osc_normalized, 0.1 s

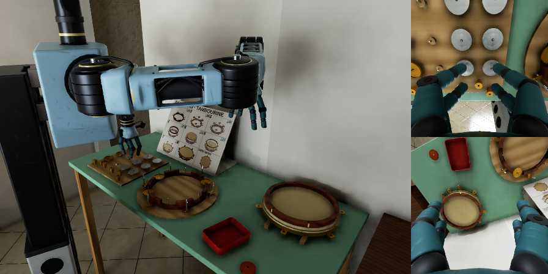R 522 -125 364, 0 0 -100, 0 100 0, 112, tips 19 -66 131, 19 66 131, -19 66 131, -19 -66 131. L 232 358 102, 0 -1 -100, 35 -94 1, 39, tips 19 28 131, 19 -28 131, -19 -28 131, -19 28 131. Base. Camera 8 -817 651, 43 82 -38, 89 -46 0

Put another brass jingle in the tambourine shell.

[0.000, 0.000, 0.000, 0.000, 0.000, 0.000, -1.00, 0.000, 0.000, 0.000, 0.000, 0.000, 0.000, 0.000, 0.000, 0.000, 0.000, 0.000, 0.000, -0.066, 0.127, -0.001, 0.000, 0.000, 0.000, 0.30, 0.000, 0.000, 0.000, 0.000, 0.000, 0.000, 0.000, 0.000, 0.000, 0.000, 0.000, 0.000, 0.000, 0.000, 0.000]
